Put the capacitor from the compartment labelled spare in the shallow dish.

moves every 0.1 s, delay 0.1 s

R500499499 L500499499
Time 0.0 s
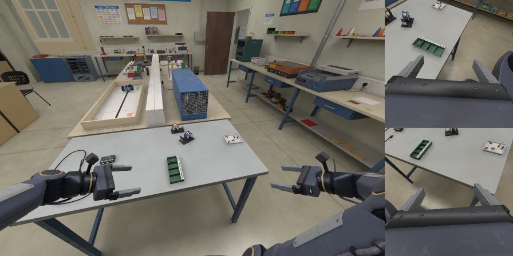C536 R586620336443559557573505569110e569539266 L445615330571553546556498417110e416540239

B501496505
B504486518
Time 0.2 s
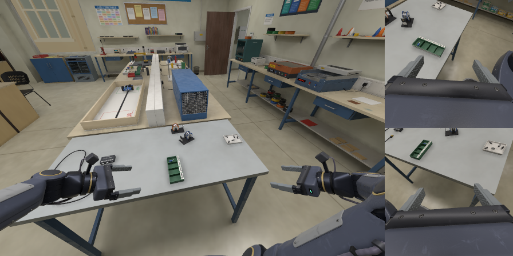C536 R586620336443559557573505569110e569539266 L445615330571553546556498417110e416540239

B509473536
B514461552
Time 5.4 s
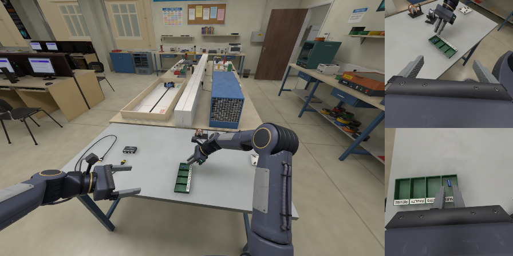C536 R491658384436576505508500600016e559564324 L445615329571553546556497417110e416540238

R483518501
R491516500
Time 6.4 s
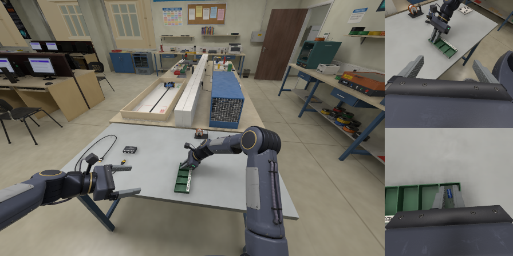C536 R484668384435576505508500600015e553571331 L445615329571553546556497417110e416540238

hold
hold
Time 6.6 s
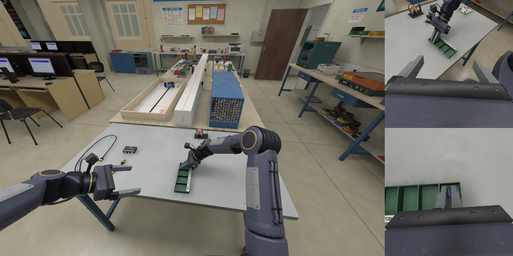C536 R484668384435576505508500600009e553571331 L445615329571553546556497417110e416540238

hold
R501492500
R502483500
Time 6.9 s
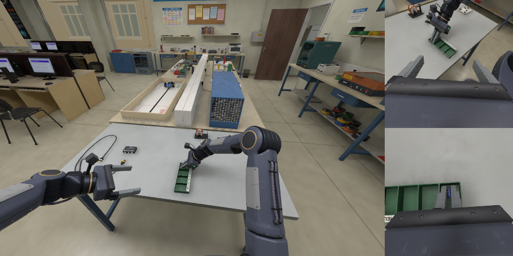C536 R484668384436576505508500600009e553571331 L445615329571553546556497417110e416540238

R506471499500502500500
R511464498500505500500
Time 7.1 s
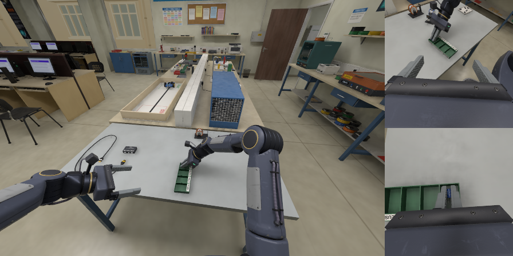C536 R485664384436576505508500600009e553570330 L445615329571553546556497417110e416540238

R525464499500510500500
R539470500500514500500
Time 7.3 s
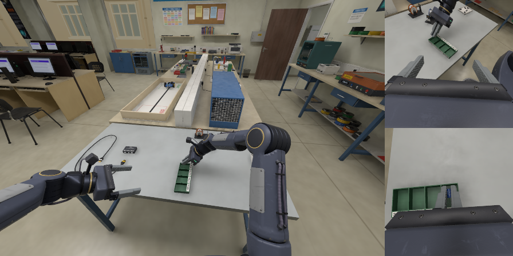C536 R487656384436576509513500599009e555565326 L445615329571553546556497417110e416540238

R548479500500517501500
R549488500500518501500e525485475
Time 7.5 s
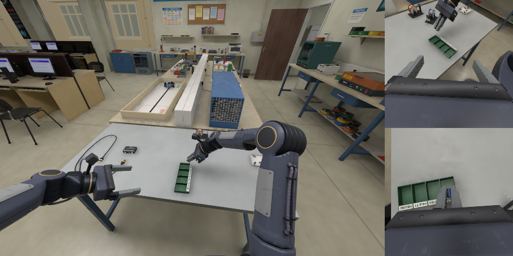C536 R496650384437576516524500597009e558559320 L445615329571553546556497417110e416540238

R548495501500519500500e522489478
R546499501501519500500
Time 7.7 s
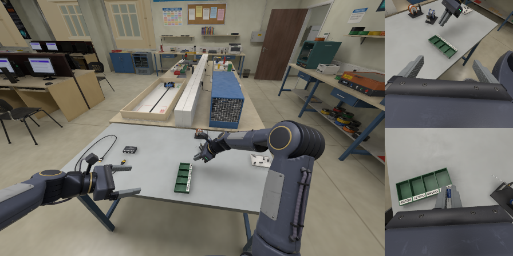C536 R506648385439576524536500593009e563556315 L445615329571553546556497417110e416540238

R544501500501519500500
R543502500500519500500
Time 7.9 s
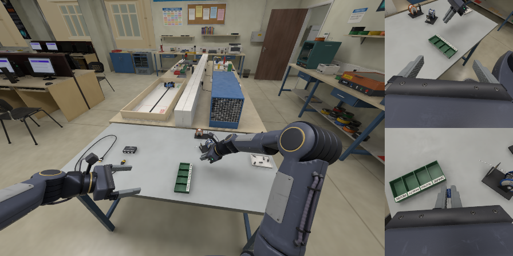C536 R515648385443575533549499587009e567554310 L445615329571553546556497417110e416540238

R542502500500519500500
R541502500500519500500
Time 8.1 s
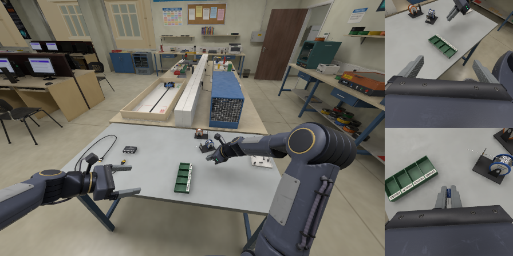C536 R524649385448575540561500580009e570552307 L445615329571553546556497417110e416540238

R541502500500518500500
R542502500500519500500
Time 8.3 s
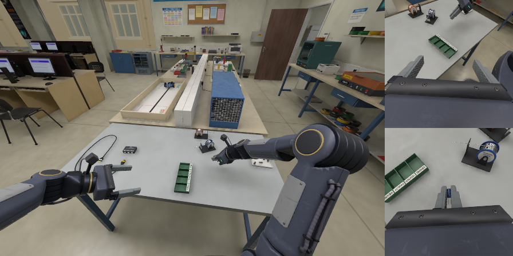C536 R533650385453575547571500571009e572551304 L445615329571553546556497417110e416540238

R542502500501519500500
R542501500501519500500
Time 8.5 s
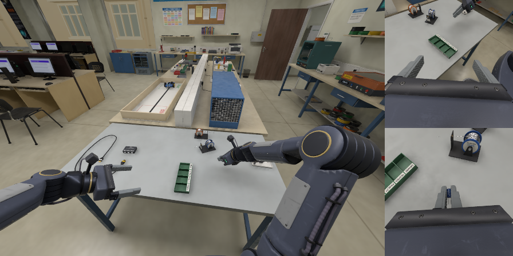C536 R541650385460575552579500561009e574550301 L445615329571553546556497417110e416540238

R543502500500519500500
R546502500500519500500
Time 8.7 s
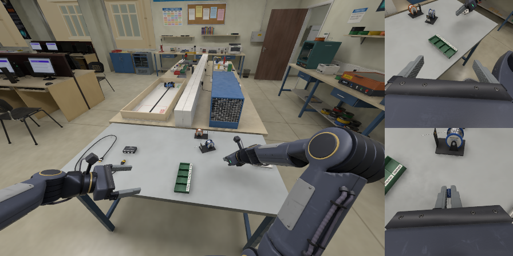C536 R550650386467575558587500550009e576550299 L445615329571553546556497417110e416540238

R548502500500519500500
R550503499500518499500
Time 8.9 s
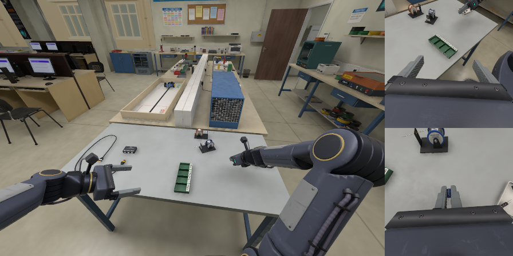C536 R560651386475575562593500538009e577550297 L445615329571553546556497417110e416540238

R551503499501517499500
R547502499501515500500
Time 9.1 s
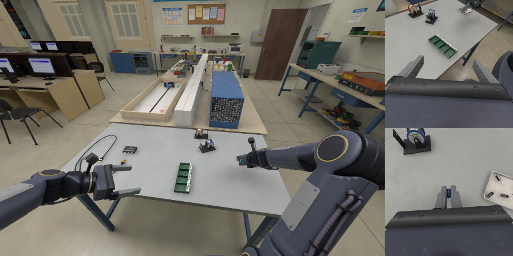C536 R570652386483575564597500526009e579550296 L445615329571553546556497417110e416540238

R539501500500512500500
R525500500500507500500
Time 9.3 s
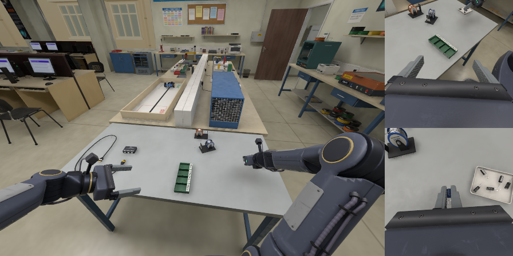C536 R579652386490574566599500515009e581551295 L445615329571553546556498417110e416540238

R511500500500503500500
R504499499
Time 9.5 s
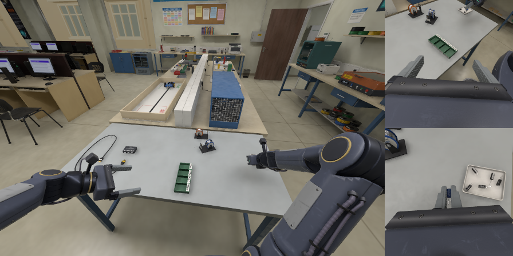C536 R584653386493575566599500511009e581551295 L445615329571553546556497417110e416540238

R500499499
hold
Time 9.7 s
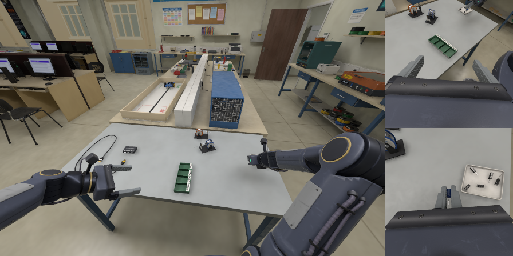C536 R584653386493575566599500511009e581551295 L445615329571553546556497417110e416540238

R500500500500501500500
R506500504500503500500
R513501509501505500500
